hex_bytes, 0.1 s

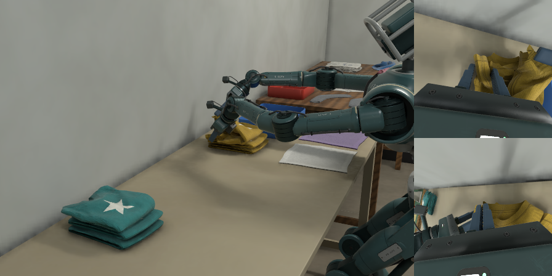R 47 543 2053, -70 62 -36, -1 49 87, 3. L 36 615 1973, -36 76 55, 58 -28 77, 38. Base. Camera 676, 0 30 95, 100 0 0

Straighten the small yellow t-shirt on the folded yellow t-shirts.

800800800800800800FBF7F38098017E98097F1BE9800800800
